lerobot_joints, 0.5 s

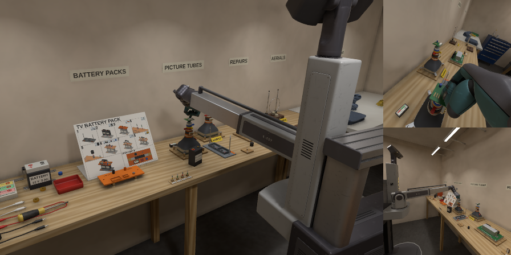R joints -17 97 303 -39 -83 103, 895 140 1041, 34 6 -94, 19 -98 0, 0, tips 21 45 80, 17 53 120, 6 36 87, -8 31 78, -20 32 71. Torso joints 630. Base. Camera -614 856 1603, 84 -41 -35, -43 -90 2
{"j1.pos": -17.4, "j2.pos": 96.9, "j3.pos": 303.1, "j4.pos": -39.2, "j5.pos": -83.5, "j6.pos": 103.4, "grip.pos": 0, "thumb_x.pos": 21.4, "thumb_y.pos": 45.1, "thumb_z.pos": 79.9, "index_x.pos": 17.1, "index_y.pos": 53.1, "index_z.pos": 120.2, "middle_x.pos": 5.8, "middle_y.pos": 36.0, "middle_z.pos": 86.7, "ring_x.pos": -8.4, "ring_y.pos": 31.0, "ring_z.pos": 78.4, "little_x.pos": -19.7, "little_y.pos": 32.3, "little_z.pos": 70.9, "t1.pos": 629.7, "forward.pos": 0.0, "left.pos": 0.0, "turn_left.pos": 0.0}

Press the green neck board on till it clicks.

{"j1.pos": -17.9, "j2.pos": 100.2, "j3.pos": 252.0, "j4.pos": -39.1, "j5.pos": -86.4, "j6.pos": 101.6, "grip.pos": 0, "thumb_x.pos": 21.5, "thumb_y.pos": 45.4, "thumb_z.pos": 80.0, "index_x.pos": 18.1, "index_y.pos": 49.6, "index_z.pos": 119.2, "middle_x.pos": 6.6, "middle_y.pos": 36.1, "middle_z.pos": 87.3, "ring_x.pos": -8.4, "ring_y.pos": 31.0, "ring_z.pos": 78.3, "little_x.pos": -19.6, "little_y.pos": 32.5, "little_z.pos": 70.9, "t1.pos": 630.4, "forward.pos": 0.0, "left.pos": -0.1, "turn_left.pos": 0.0}
